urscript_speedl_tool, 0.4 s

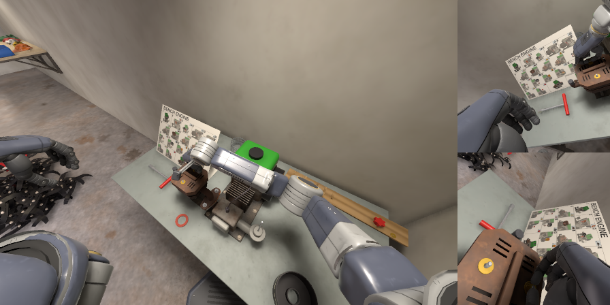R -142 535 397, 10 99 10, -72 0 69, 0, tips 17 36 107, 19 56 109, 7 44 63, -10 42 56, -22 42 51. L -410 310 218, 1 100 0, -25 0 -97, 35, tips 15 -22 124, 21 -72 126, 4 -72 125, -13 -73 121, -28 -74 110. Base. Head 5 47. Camera 722, 0 73 68, 100 0 0

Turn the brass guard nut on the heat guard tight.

speedl(in_tool([0.000, 0.000, 0.000, 0.00, 0.00, 0.01]), a=5) # right
rq_move(231) # right
set_thumb([0.000, -0.016, 0.001]) # right
set_index([-0.004, 0.021, 0.000]) # right
set_middle([0.000, -0.002, 0.011]) # right
set_ring([0.000, -0.004, 0.008]) # right
set_little([0.000, -0.005, 0.006]) # right
speedl(in_tool([0.000, 0.000, 0.000, 0.00, 0.00, 0.00]), a=5) # left
rq_move(161) # left
set_thumb([0.000, 0.000, 0.000]) # left
set_index([0.000, 0.000, 0.000]) # left
set_middle([0.000, 0.000, 0.000]) # left
set_ring([0.000, 0.000, 0.000]) # left
set_little([0.000, 0.000, 0.000]) # left
set_base([0.000, 0.000, 0.000])
set_head([0.00, 0.00])
